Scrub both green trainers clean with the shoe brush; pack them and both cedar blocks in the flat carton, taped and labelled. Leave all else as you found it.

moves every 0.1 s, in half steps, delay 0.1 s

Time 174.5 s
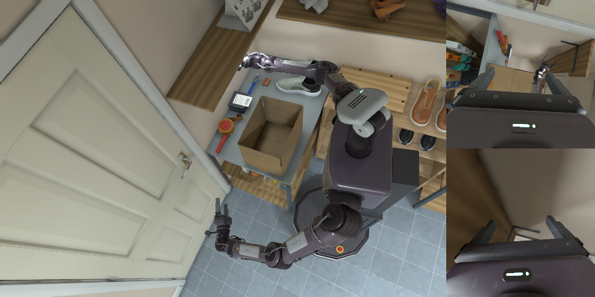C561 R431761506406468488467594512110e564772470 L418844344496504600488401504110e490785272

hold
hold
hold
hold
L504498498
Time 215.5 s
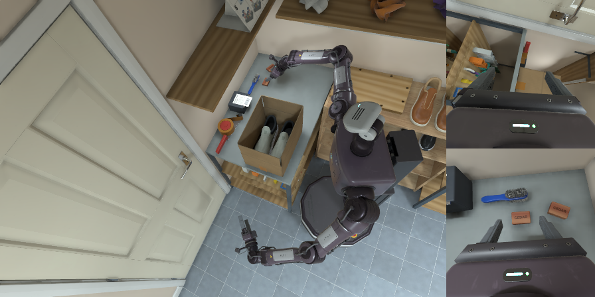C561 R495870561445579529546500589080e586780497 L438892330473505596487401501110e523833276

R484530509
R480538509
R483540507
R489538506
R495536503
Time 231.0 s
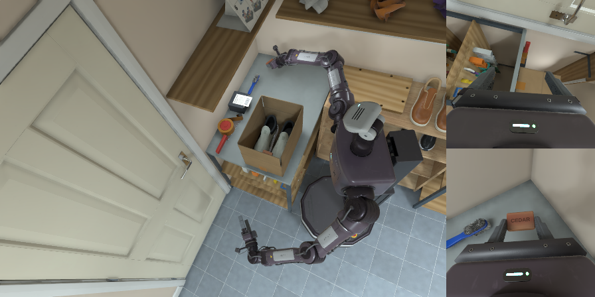C561 R501868587458570558580498560059e577787498 L438892330473504596487401501110e523833276

R473404424498484488500
R471404416498482488500
R472406410497480490500e527484495
R475408407495478491500
R479412402496474493500
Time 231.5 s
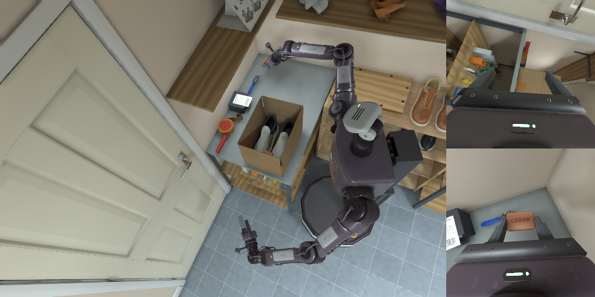C561 R493842565457575550568491573059e588777496 L438892330473505596487401501110e523833276

R483418396494472494500
R486422389495468498500
R489428383494464501500e529494491
R495434378495460503500
R499440376494458506500
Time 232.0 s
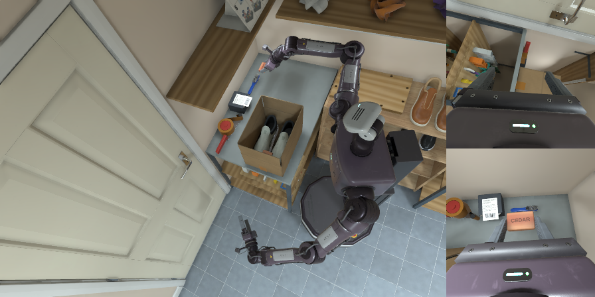C561 R489820535446578532543493590059e597773493 L438892330473505596487401501110e523833276

R503448371493454508500
R505454366494450510500
R507462362494446510500e532512487
R509468361495444512500
R509476361495442512500
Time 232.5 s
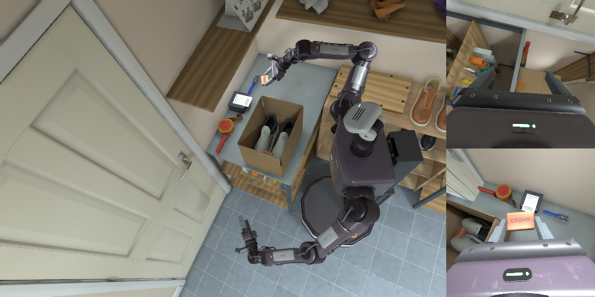C561 R490808499432574501499498600059e609772489 L438892330473504596487401501110e523834276

R507484358495440512500
R506492356492438511500
R504498355491436509500e482520517
R500504361493438508500e460518524
R495512373495442507500e448514530
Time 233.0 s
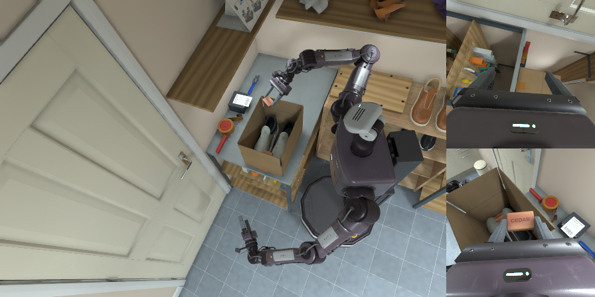C561 R492806460437566459445499583059e612777488 L438892330473505596487401501110e523834276

R494514392494450506500
R496512413495460503500
R498508437496470502500
R499504460496482502500
R500502479498490501500
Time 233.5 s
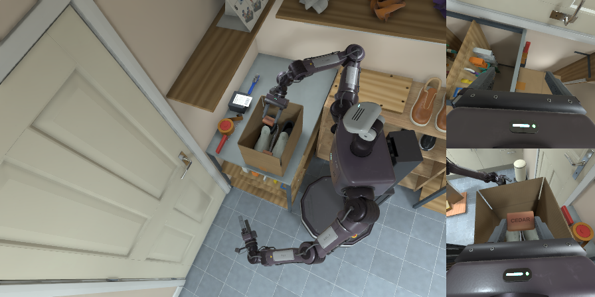C561 R490809436456562435417500556059e598779494 L437892330473505596487401501110e523833276

hold
hold
hold
hold
R502510495502500499500
R500524491507500496500
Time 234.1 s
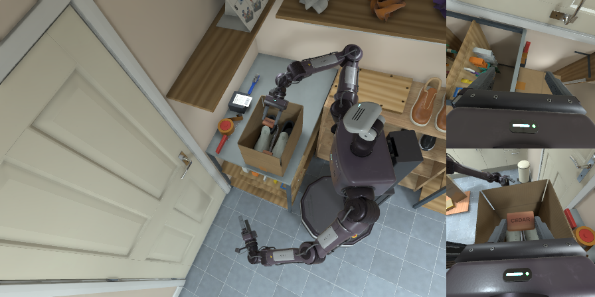C561 R490809435458562434416500554059e596779495 L438892330473505596487401501110e523833276

R495546487513500491500
R493566483520500487500
R491582480524502485500
R492590477525502484500
R494592476527500483500
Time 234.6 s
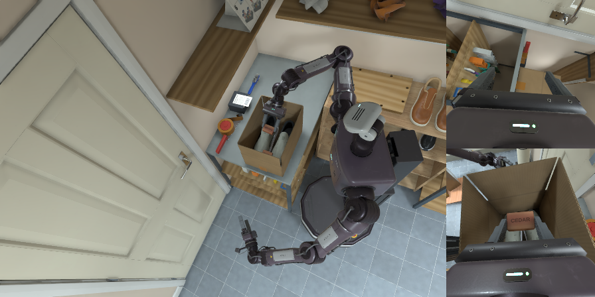C561 R488825431464574443416500554059e584782497 L438892330473505596487401501110e523833276

R492590477525500484500
R492584477519500490500
R492578477512500493500
R493572479507500496500
R495566482
